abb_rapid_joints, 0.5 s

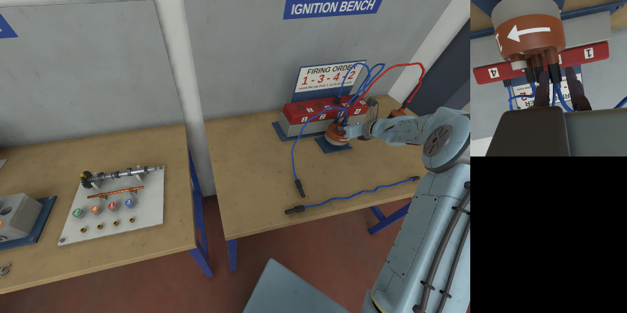R joints -5 46 -1 83 68 48 57, 742 181 133, 46 69 -56, -82 57 2, 24. Torso joints 487. Base. Camera 4 228 631, 54 36 -76, 56 -83 0
MoveAbsJ [-5.1,45.9,-0.7,82.8,67.7,48.3,56.6], vmax, fine, tool0;
g_MoveTo 24.4;
Set_torso [486.8];
Set_base [0.0,0.0,0.0];

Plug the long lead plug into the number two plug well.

MoveAbsJ [-9.8,37.1,-7.1,93.5,56.6,47.1,67.6], vmax, fine, tool0;
g_MoveTo 36.4;
Set_base [0.0,-0.1,0.0];
